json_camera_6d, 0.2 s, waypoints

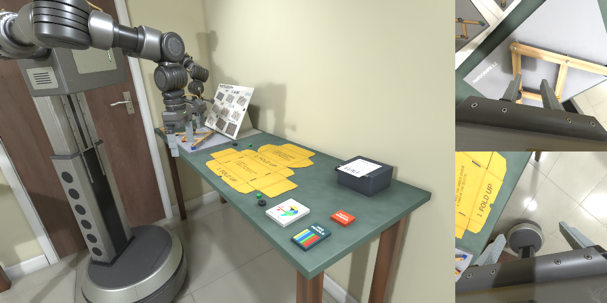R -142 -20 768, 10 92 38, -24 39 -89, 110. L -154 -155 1391, 9 92 38, -37 38 -85, 40. Base. Camera 1261, -10 -92 -38
{"right": {"position": [-0.142, -0.020, 0.768], "rotation": [0.965, 0.007, -0.262, -0.243, 0.394, -0.887], "gripper": 0.110}, "left": {"position": [-0.154, -0.155, 1.391], "rotation": [0.926, 0.058, -0.373, -0.365, 0.384, -0.848], "gripper": 0.040}, "base": [0.000, 0.000, 0.000]}

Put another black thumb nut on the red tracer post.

{"right": {"position": [-0.142, -0.020, 0.767], "rotation": [0.965, 0.007, -0.262, -0.243, 0.394, -0.886], "gripper": 0.110}, "left": {"position": [-0.119, -0.144, 1.362], "rotation": [0.994, -0.067, -0.090, -0.057, 0.382, -0.922], "gripper": 0.040}, "base": [0.000, 0.000, 0.000]}
